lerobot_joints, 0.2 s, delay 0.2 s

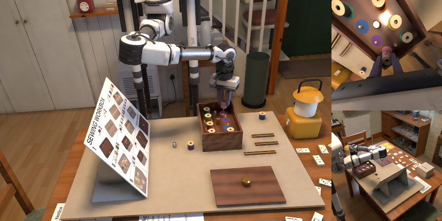R joints 19 94 -103 131 85 -77 -38, 493 252 133, 0 0 -100, -50 -86 0, 25. Torso joints 689. Base. Camera 1497 55 789, -83 -5 -56, 0 100 -9
{"j1.pos": 19.5, "j2.pos": 94.3, "j3.pos": -103.0, "j4.pos": 131.1, "j5.pos": 84.7, "j6.pos": -77.1, "j7.pos": -38.1, "grip.pos": 23, "t1.pos": 689.1, "forward.pos": 0.0, "left.pos": 0.0, "turn_left.pos": 0.0}

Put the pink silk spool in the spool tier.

{"j1.pos": 19.2, "j2.pos": 93.5, "j3.pos": -104.7, "j4.pos": 130.8, "j5.pos": 83.0, "j6.pos": -76.4, "j7.pos": -37.9, "grip.pos": 19, "t1.pos": 689.6, "forward.pos": -0.1, "left.pos": 0.0, "turn_left.pos": 0.0}
